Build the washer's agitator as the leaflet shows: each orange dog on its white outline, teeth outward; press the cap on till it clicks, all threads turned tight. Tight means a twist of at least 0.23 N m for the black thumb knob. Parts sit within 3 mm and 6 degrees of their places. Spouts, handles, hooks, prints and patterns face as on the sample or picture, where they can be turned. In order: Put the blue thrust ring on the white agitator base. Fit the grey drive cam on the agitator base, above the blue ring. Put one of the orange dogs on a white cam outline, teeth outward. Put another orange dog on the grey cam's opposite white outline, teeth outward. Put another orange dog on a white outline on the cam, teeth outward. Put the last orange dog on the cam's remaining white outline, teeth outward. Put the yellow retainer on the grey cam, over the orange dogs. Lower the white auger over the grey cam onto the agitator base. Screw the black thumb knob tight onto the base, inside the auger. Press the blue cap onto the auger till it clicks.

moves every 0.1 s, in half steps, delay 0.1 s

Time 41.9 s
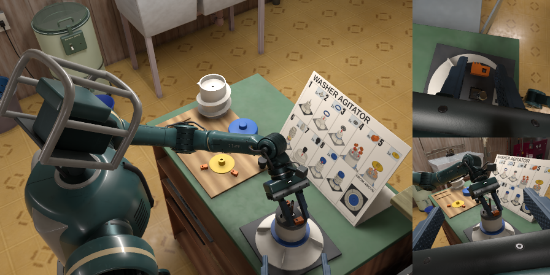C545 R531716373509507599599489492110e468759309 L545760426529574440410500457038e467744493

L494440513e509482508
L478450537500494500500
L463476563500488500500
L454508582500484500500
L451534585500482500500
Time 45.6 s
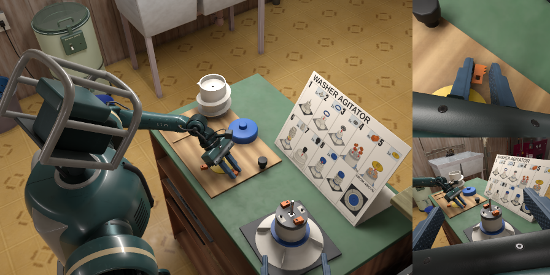C545 R531716373509507599599489492110e468759309 L505795499555575463444500417023e400748527

hold
hold
L500498500
L500490500
L500478500
L503462497
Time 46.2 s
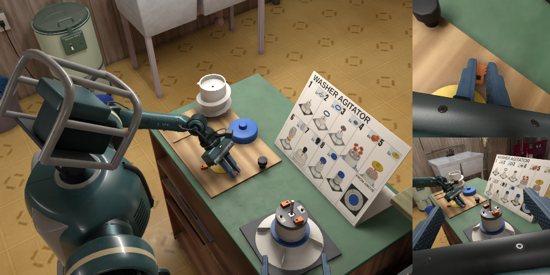C545 R531716373509507599599489492110e468759309 L505794499555575462444500417015e400747528

L506448490501502499500
L516446461500508500500
L527450433500514500500
L536452417500518500500
L537452413500520500500
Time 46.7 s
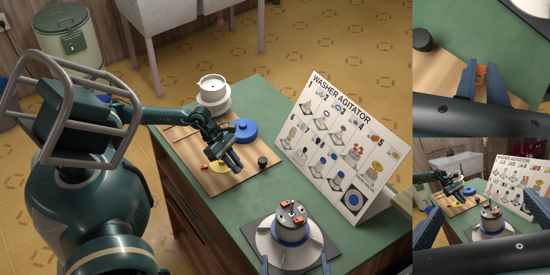C545 R531716373509507599599489492110e468759309 L510781488552575459438500422015e410748527

L537452413499520499500
L534452413499520499500
L534452413500518500500
L537452413500518500500
L537452413500518500500
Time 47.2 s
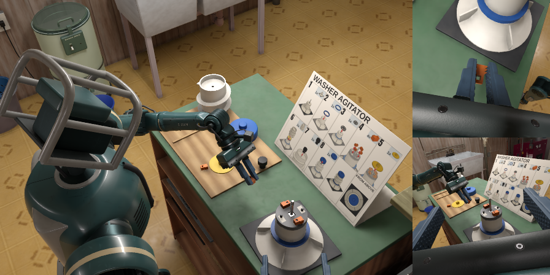C545 R531716373509507599599489492110e468759309 L519768465544575450425500434015e432751520

L536452414500520500500
L536452414500520500500e585490449
L536452414500518500500
L536454414500518500500
L535462418500518500500
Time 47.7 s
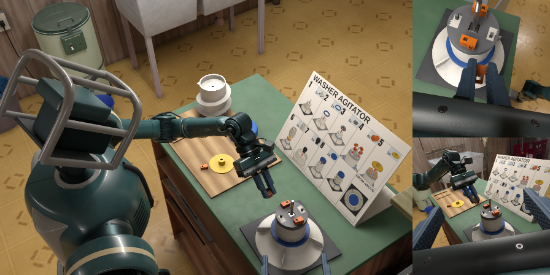C545 R531716373509507599599489492110e468759309 L529755441534575443414500448015e455747506

L527492433499514499500
L520522453499510499500
L510532477
L504524493500502500500
L500514500
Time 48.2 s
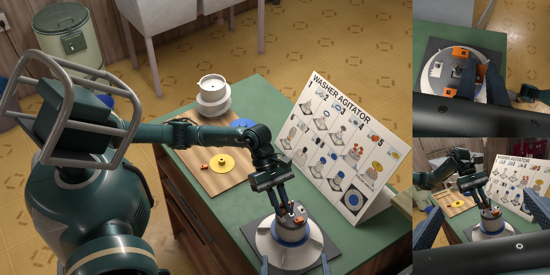C545 R531716373509507599599489492110e468759309 L535756428528575440410500457015e462746499

hold
L500500500
hold
hold
L500506500501498499500
L500512500501496499500
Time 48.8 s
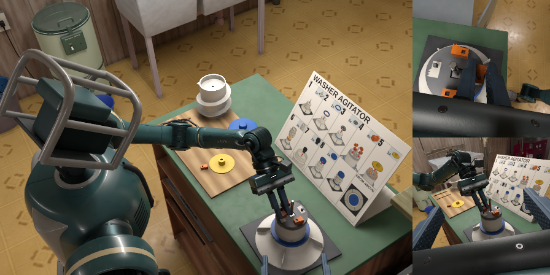C545 R531716373509507599599489492110e468759309 L535758428529575440410500457015e461747499

L500516500
L501516501
L501516501
L500514500
L500510500
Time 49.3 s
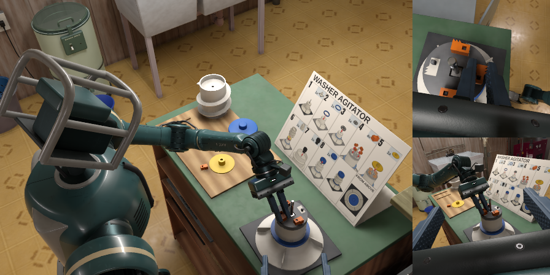C545 R531716373509507599599489492110e468759309 L535762428530575441410500456015e460748498

hold
hold
L500502500500500500508
hold
hold
hold
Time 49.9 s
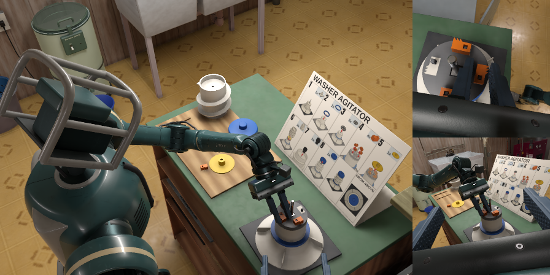C545 R531716373509507599599489492110e468759310 L535762428530575441410501456023e460749499

L497496500
L497486503
L494470513501500501500
L485458526504500501500e502486515
L469472547509502502500
